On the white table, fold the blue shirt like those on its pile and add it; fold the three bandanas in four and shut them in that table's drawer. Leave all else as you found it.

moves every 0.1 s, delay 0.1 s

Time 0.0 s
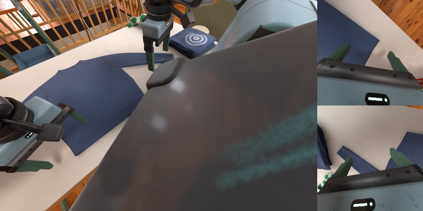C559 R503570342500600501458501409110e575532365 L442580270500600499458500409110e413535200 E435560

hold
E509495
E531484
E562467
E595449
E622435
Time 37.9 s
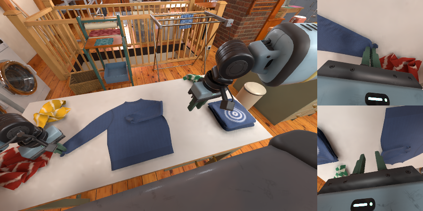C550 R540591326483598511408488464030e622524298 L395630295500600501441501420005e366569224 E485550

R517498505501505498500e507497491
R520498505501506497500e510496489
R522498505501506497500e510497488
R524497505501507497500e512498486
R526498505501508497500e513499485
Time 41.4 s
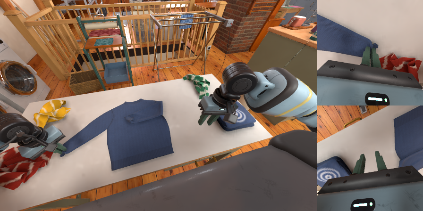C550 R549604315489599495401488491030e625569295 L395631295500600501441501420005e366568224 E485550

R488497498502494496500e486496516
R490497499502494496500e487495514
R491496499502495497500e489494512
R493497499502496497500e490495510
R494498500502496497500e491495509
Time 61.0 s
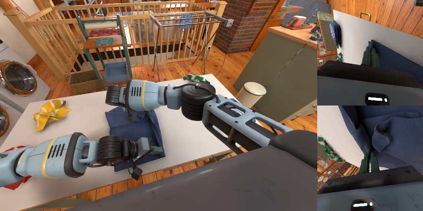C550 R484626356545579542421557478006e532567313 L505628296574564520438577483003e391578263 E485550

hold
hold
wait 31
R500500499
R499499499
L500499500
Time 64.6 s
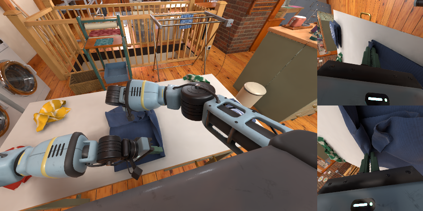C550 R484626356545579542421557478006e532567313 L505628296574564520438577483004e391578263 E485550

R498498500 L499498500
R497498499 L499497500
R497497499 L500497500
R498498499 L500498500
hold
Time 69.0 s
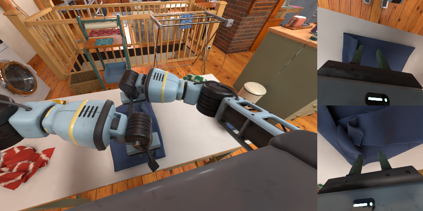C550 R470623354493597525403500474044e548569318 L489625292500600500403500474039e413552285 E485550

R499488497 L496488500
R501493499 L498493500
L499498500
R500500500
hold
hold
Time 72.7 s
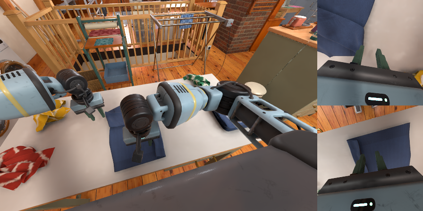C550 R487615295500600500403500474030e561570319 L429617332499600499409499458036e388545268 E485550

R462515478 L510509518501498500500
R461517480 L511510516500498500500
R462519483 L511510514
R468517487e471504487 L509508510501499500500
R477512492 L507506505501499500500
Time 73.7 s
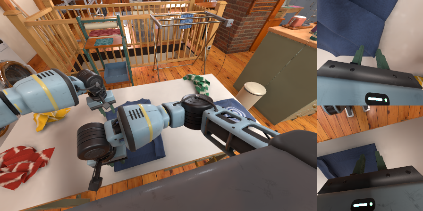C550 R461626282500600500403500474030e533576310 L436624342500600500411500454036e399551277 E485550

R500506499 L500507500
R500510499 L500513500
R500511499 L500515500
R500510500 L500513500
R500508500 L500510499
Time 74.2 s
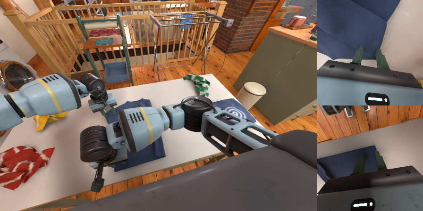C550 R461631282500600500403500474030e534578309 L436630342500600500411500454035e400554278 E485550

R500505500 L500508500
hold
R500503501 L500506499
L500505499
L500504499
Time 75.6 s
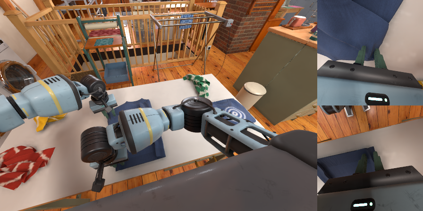C550 R461631282500600500404500474015e533579309 L437630343500600500411500454025e400554278 E485550

R500503500500500500493 L499503499500500500490
R500503500499500500495 L499504499500500500492
L499504499499500500493
L500503500499500500495
hold
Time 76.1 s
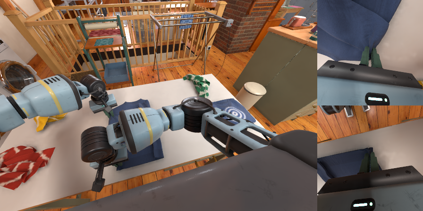C550 R461631282500600500404500474005e534579309 L436630343500600500411500454007e400554278 E485550

L499504500
hold
R500502500
hold
R500503500 L500503499
hold
hold
hold
hold
L499504500
hold
hold
hold
hold
hold
L499503500
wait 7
R500504500
L500504499
R500503500
L499503500
hold
hold
hold
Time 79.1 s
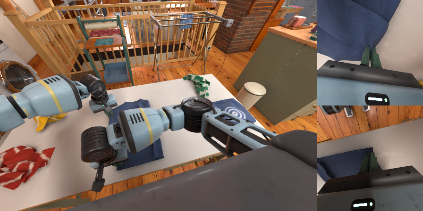C550 R461631282500600500404500474005e534579309 L436630343500600500411500454007e400554278 E485550

hold
hold
hold
hold
hold
L500504499
hold
hold
hold
L499503500
hold
hold
R500502500
hold
R500503500 L500504499
hold
hold
L499503500
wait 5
R501501501499501503500 L501500500500501503500
R501497501499501506500 L502495500500502505500
R502493501498500509500 L505489501501503508500
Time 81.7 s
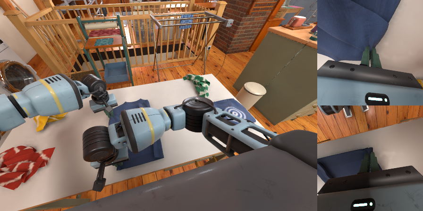C550 R461630282496600499403496474005e536579310 L437629342496600500411497456006e401553278 E485550

R502491500497500511500 L507485502501504510500
R503492500496500512500 L508486502500504510500
R504493501496500512500 L509489502500505510500
R504495501496500512500 L509491503501505510500
R504497501497500513500 L510493503501505509500
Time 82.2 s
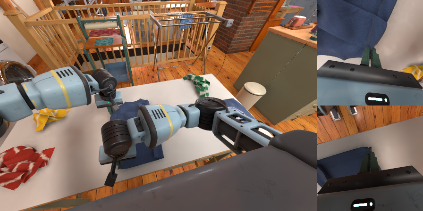C550 R463626283474596493407473475005e550583312 L441622344478597503409480463006e409547283 E485550

R505497501497500513500 L511494502500505509500
R506498501496500512500 L511495503500505509500
R505499502496500512500 L512496504501505509500
R505499502497501512500e530508497 L512498504501505509500
R505500501497501512500 L512500503500505509500
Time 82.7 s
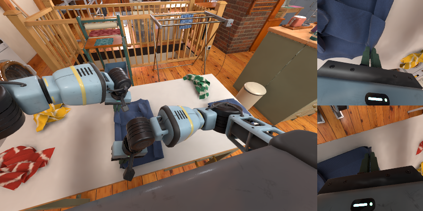C550 R466625284452587488416451478005e566588311 L448620345462592506411465471006e419545287 E485550

R505501501496500513500 L512501503501505510500
R505502501496500513500 L512503503501504510500
R505502502497500512500 L513506503501504510500
R504503501497500512500 L513508503501504510500
R504504501497500512500 L513509503501504510500
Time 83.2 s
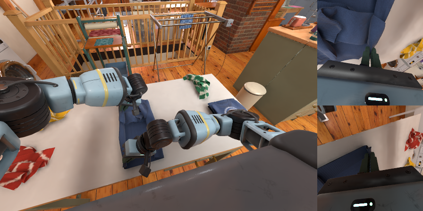C550 R469626284434573482430431482004e581594306 L455622347446584511417450477006e433548290 E485550

R503504502497500510500 L511509503501503508500
R502503502498500507500 L508507502500502505500
R501502501499500504500 L503504501500501503500
hold
hold
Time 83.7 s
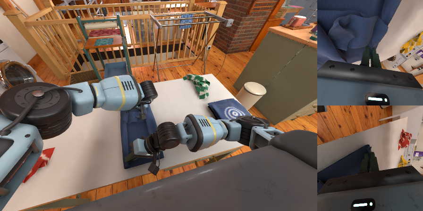C550 R470628285426564480438423484004e588596303 L458625348439578514421442479006e441551291 E485550

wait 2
R500500499500500500518 L501500500500500500522
L501499500
R500499499 L501499500
L501498500
R500500500
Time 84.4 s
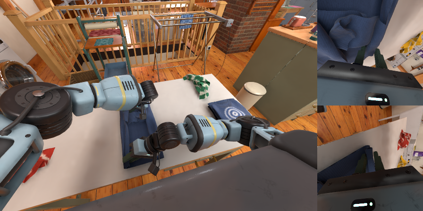C550 R470627284426564480438423484022e588596303 L459624348439578514421442479028e441551291 E485550

L501499501
R500499500
hold
hold
hold
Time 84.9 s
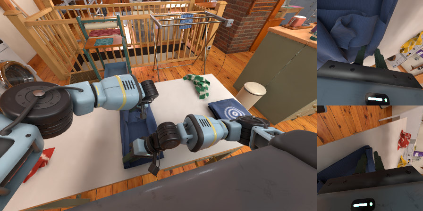C550 R470627284426564480438423484022e587596303 L459624348439578514421442479028e441550291 E485550

R500500500501500496516 L499498501500500497509
R500499500502500493500 L497497502501500495500
R499497500503500489500e482489513 L494496502503500493500
R500500500504500485500 L494497503503500491500
R499499500504500484500 L494497504503500489500
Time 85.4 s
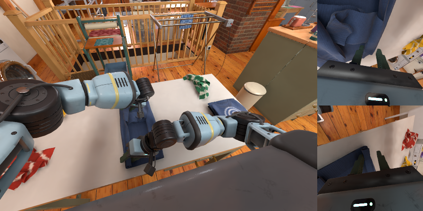C550 R470626284434573483429432481038e583594306 L457623349446583516416450478037e436549291 E485550

R499498500504500484500 L495498503503500489500
R500498500504499484500 L495498502503500489500
R500500500504499484500 L496500501502500489500
R500502501504500485500 L496502501501499489500
R500503500504500485500 L497504501501499489500
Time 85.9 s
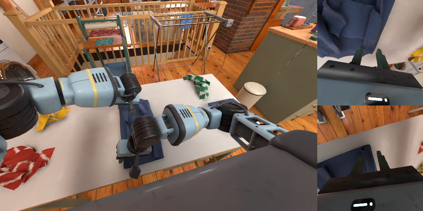C550 R469626285462592489411460476038e564586313 L454622350466592520407471475037e421547288 E485550

R501503500505500484500 L498504501501499489500
R500504500505500484500 L498505501501499489500
R500504500504500485500 L498504501502500489500
R502503500504500486500 L500503500502500489500
R507502502503500489500e484489501 L505502501501500491500
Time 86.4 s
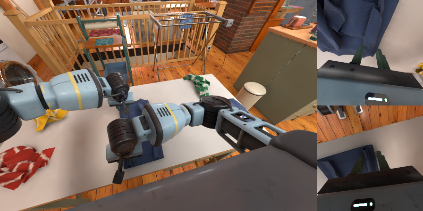C550 R470628284489599497404489474038e548580313 L453624351486596523404492474037e411549284 E485550

R513501504502500492500 L512501503501500494500
R518501505501500494500 L517500505502500496500
R520502505501500495500 L520501505502501497500
R519502505 L519501505
R518501505 L518501505500500499500
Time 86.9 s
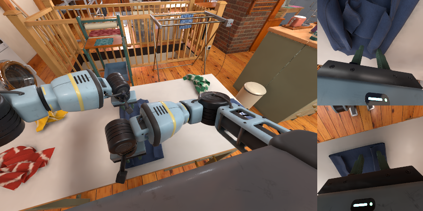C550 R479628287500600500403500474038e551578315 L462625353493597525403500475037e415551285 E485550

R516500504 L514499504
R513497504 L509496502
R510491504 L504490500
R508485503 L502485499
R506485502 L502485498
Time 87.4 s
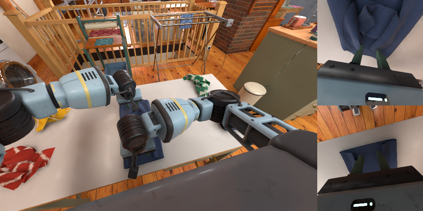C550 R486625289500600500403500474038e558576317 L467621354494597525403500474037e418550286 E485550

R503488501 L502488498
R501494501 L500493499
R500498501
L500500500
hold
R501500500500499500496 L500499500500500500497
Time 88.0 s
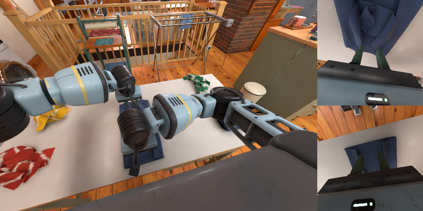C550 R486622290500600500403500474038e558575317 L467617354494597525403500474037e417548286 E485550

R504498501500497500500 L499498500
R509497503500493501500 L499497499499501499500
R514495505500489501500 L498496498498502499500
R518494506500486501500 L496494496498503499500
R520493506500484502500e525489504 L493493494498503498500
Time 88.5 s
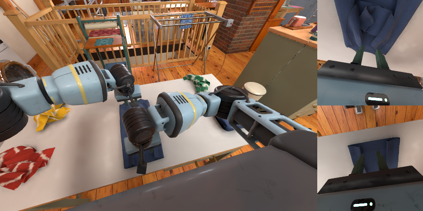C550 R491620291499600500407499462034e565573319 L466616353495597523403501476034e415547286 E485550

R521494506500484502500 L492494493498503498500
R521495506500484502500 L491494492497502498500
R521496506500485502500 L490494491497502498500
R522496506500485501500 L489494490498503498500
R522497506500484501500 L489495488498503498500
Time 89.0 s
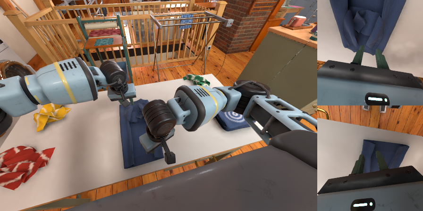C550 R503617295496600500423496436034e580568319 L461612349500598519402504481034e408545282 E485550

R522497506500484502500 L487495487499504497500
R522498506500485502500 L485495485500505497500
R523499505501485501500 L483495482500505496500
R523499505501484501500 L482495479500505496500e472495480
R523498505501484502500 L479495476501505496500
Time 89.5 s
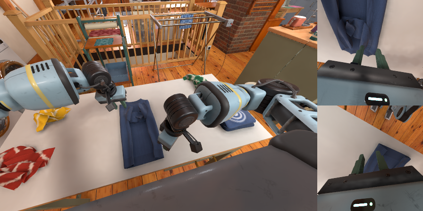C550 R515616298493600499446495416034e596565315 L453609340508598518401510490034e394544274 E485550

R524498505501485502500 L477495475501505496500
R525499504501485502500 L476495473500505496500
R524500505500485502500 L476495472500505496500
R519500504500487501500e522491489 L479497476501504497500
R513500502501491500500 L484499483500503498500
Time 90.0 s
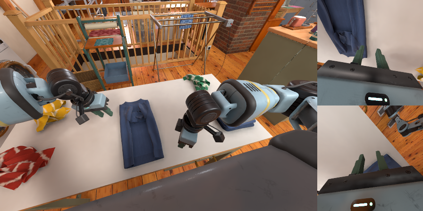C550 R528615301490599497472495404034e612561308 L440607326517597519401517499034e378544258 E485550

R507500501501496500500 L492499491
R503500501500499500500
hold
L500500501500500500500
hold
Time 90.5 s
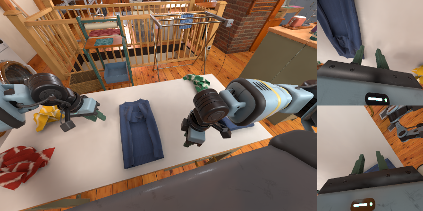C550 R531615301490599497478495403034e614560307 L437606322518597518402518501034e376544255 E485550

L501500499500500499500
L503500498499499498500
L506500498498497496500
L510499497497495494500e500498500
L514499495496493492500e500498500
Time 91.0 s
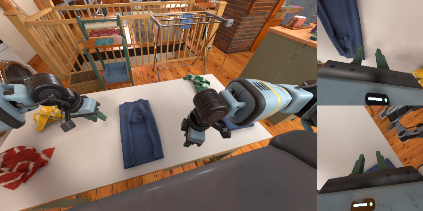C550 R531615301490599498478495403034e614560307 L439606322522596517403523498034e376544255 E485550

L517498493495491489500e500500500
L520497492493490487500e499502499
L522494492492488486500e500502500
L525492492490486484500e500503500
L526490491488484482500e499504498
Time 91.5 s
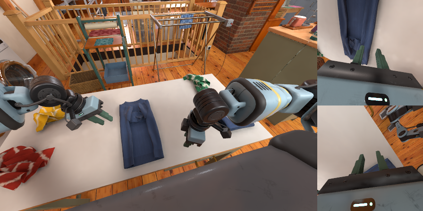C550 R531615301490599498478495403034e614560307 L450604318540591512413542476034e376544255 E485550

L527487491486483481500e499503498
L529484492484482479500e498503497
L529482493481480478500e500505500
L528478496479478478500e499504498
L527475498476478477500e499504498
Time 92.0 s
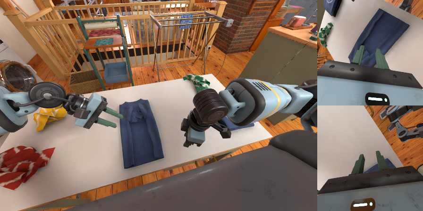C550 R531615301490599497478495403034e614560307 L466596314569572506449555434034e375546254 E485550

L525472500474477476500e499504498
L522473503471477476500e498506498
L518470506468476476500e498507497
L514469510466476475500e498505497
L510470514465476475500e499504498
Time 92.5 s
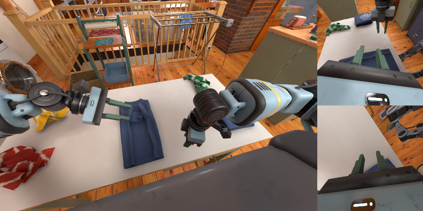C550 R531615301490599498478495403034e614560307 L478580315591540513506518402034e375548253 E485550

L507474517463477474500e499506498
L504475521462477474500
L500480524461476474500
L497485525461475474500
L494494525462475476500
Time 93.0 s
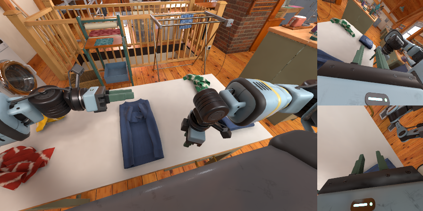C550 R531615301490599498478495403034e614560307 L480567326592511538537440429034e374552252 E485550

L493502523464475479500
L492511518464476482500
L490519512464478485500e501503501
L489526506465478487500e502507501
L489532499465479489500e502506501
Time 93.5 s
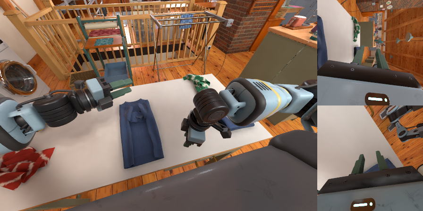C550 R531615301490599498478495403034e614560307 L476571336572519567523403502034e375554253 E485550

L490535493465480491500
L490537486466481493500
L490538479467482495500e501505501
L491537473468483497500e501506501
L492535468469484499500e502504502
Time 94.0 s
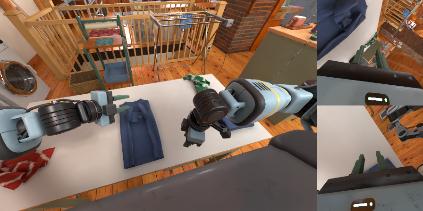C550 R531615301490599497478495403034e614560307 L471589331554551568499420560034e376556253 E485550

L492531466471486501500e502503502
L491528463473488502500e501503501
L491525462475489503500e501503501
L491520462477490505500e502502502
L492516463479492505500e502502502
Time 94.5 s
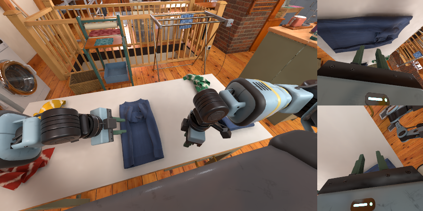C550 R531615301490599498478495403034e614560307 L466607310536584540478466591034e377558254 E485550

L492513466481493505500e502502502
L492510469484494505500e501502501
L493506472486495505500e501501501
L493505476488496505500e501501501
L495503480490498504500e501501501
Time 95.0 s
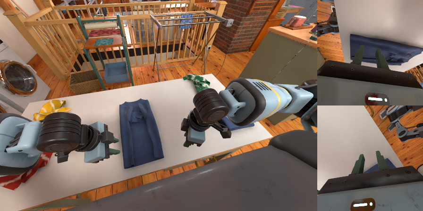C550 R531615301490599498478495403034e614560307 L462613293526595517469491595034e377559254 E485550

L496503484492498503500
L497502489495499502500
L498501494497500502500
hold
hold
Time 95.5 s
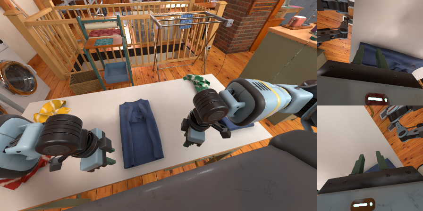C550 R531615301490599498478495403034e614560307 L460614286520598505466502594034e377560255 E485550

hold
R492500498500496500497 L503500500500500500497
R484501496501492500500 L506501501500501501497
R476502495501488500500 L508505501500502503500
R470504493501485500500 L511507500500503504500
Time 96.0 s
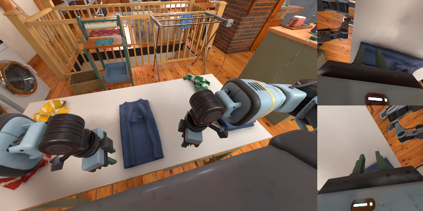C550 R526616300490599498486496401031e607562311 L462615286519598505467501594031e380560258 E485550

R467506492502484500500 L512510499500503504500
R466508491502484500500 L512512500500503504500
R467511491502484500500 L512514500499503504500
R469514492502485499500e462506510 L512515499499503504500
R475517494501488499500 L509514499499502504500
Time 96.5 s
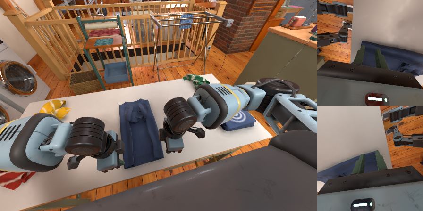C550 R508620295492600498516499401031e585567319 L469621286511599503473500596031e388564266 E485550

R482516495501492499500 L506511499500501503500
R491510497 L504506499500500502500
hold
hold
hold
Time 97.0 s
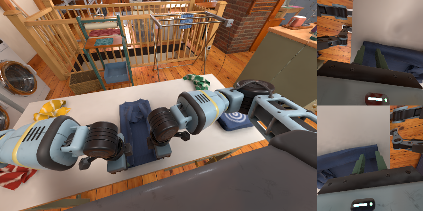C550 R502625293494600498526500403031e579569319 L471625285507600502474500597031e392566268 E485550

R500501500 L500501500
R500506501 L501506501
R501511501 L502511501
R501512501 L501512501
R501511501 L501510501
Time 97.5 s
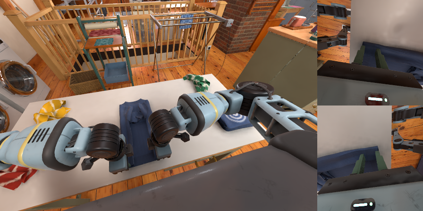C550 R502629294493600498526500403031e579571318 L471629286507600502474500597031e392568268 E485550

R500510500 L500508500
R500508500 L500507500
hold
R500504500 L500504500
R501503500 L500503500
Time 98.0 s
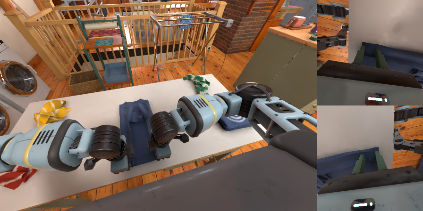C550 R502631294493600499526500403031e579572318 L471630286507600502474499597031e392569268 E485550

hold
R500503500 L500502500
R500502500
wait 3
R501502500500500500490 L500502500500500500490
R501503500500500500490 L500502500500500500490
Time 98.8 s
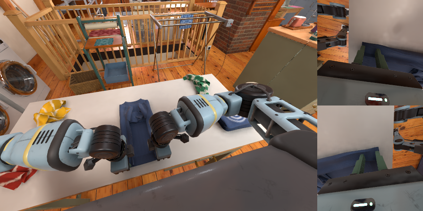C550 R502631294493600498526500403029e579572318 L472630286507600502474499597031e392569268 E485550

R500503500499500500490 L500503500500500499490
R500502500499500500490
R500502500500500500491 L500502500
R501502500500500500494 L499502500499500500490
R501503500500500500495 L499502500500500500490
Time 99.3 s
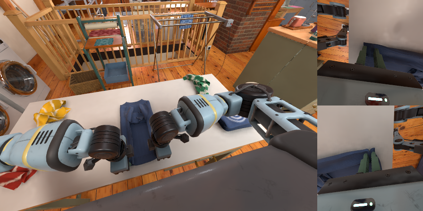C550 R502631294493600498526500403004e580572318 L472630286508600502474500597012e392569268 E485550

R500503500 L500502500500500500494
R500502500 L500503500500500501494
hold
R500502500500500500490
hold
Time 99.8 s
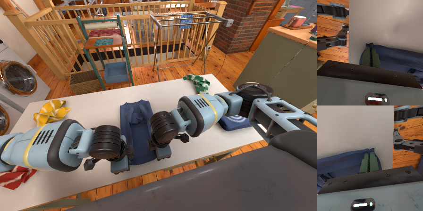C550 R502631294493600498526500403003e580572318 L472630286507600502474499597004e392569268 E485550

R500503500
L499502501
hold
hold
R500502500
L500503500
hold
hold
R500503500 L499502500
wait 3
R500502500 L500503501
hold
hold
R500503500 L499502500
hold
hold
L499503500
R500502500
hold
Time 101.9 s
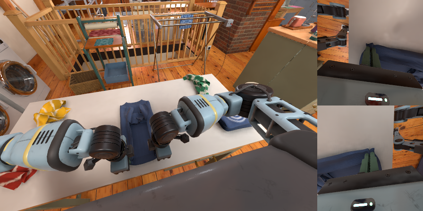C550 R502631294493600498526500403003e580572318 L472630286507600502474499597004e392569268 E485550

hold
R500503500
hold
hold
hold
R500502500
hold
L499502500
hold
R500503500
L500503500
hold
R500502500
hold
R500503500
L499502500
hold
R500502500
L499503500
hold
hold
R500503500
hold
hold
hold
R500502500
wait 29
R500497503 L499497503
R499490507 L498490507499499500500
R497482512499500499500 L497483512
R495477515 L495478514
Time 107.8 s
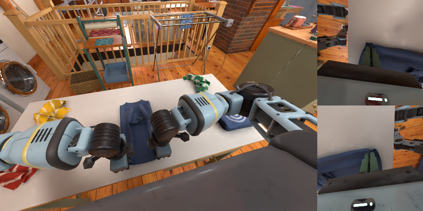C550 R502628296493600498526500403003e580569319 L471627288507600502473500596004e392566269 E485550

R495476516 L495475517
R495476518 L495476519
R495477520 L495478520
R494478520 L494479520
R494478520 L494479520
